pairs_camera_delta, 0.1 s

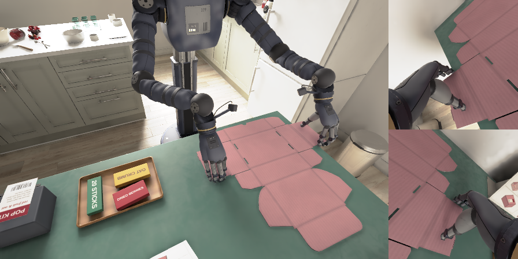R 75 123 648, 1 65 76, 34 71 -62, 94, tips 15 -7 124, 21 101 126, 4 103 125, -12 102 122, -28 100 105. L 487 18 755, -6 67 74, -34 -71 61, 92, tips 15 8 124, 21 -97 127, 4 -101 126, -12 -102 122, -28 -101 104. Base. Camera 1419, 0 -72 -70

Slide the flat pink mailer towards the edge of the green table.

R: position x=-6 y=-10 z=+15 rotation rx=+0.2 ry=+0.0 rz=+0.1 grip=-1 thumb thumb_x=+0 thumb_y=+0 thumb_z=+0 index index_x=+0 index_y=+0 index_z=+0 middle middle_x=+0 middle_y=-1 middle_z=+0 ring ring_x=+0 ring_y=+0 ring_z=+0 little little_x=+0 little_y=+2 little_z=-1 | L: position x=-6 y=-11 z=+15 rotation rx=+0.1 ry=+0.0 rz=+0.0 grip=+1 thumb thumb_x=+0 thumb_y=+0 thumb_z=+0 index index_x=+0 index_y=-5 index_z=-2 middle middle_x=+0 middle_y=+0 middle_z=+0 ring ring_x=+0 ring_y=+0 ring_z=+0 little little_x=+0 little_y=-1 little_z=+0 | base forward=+0 left=+0 turn_left=+0.0
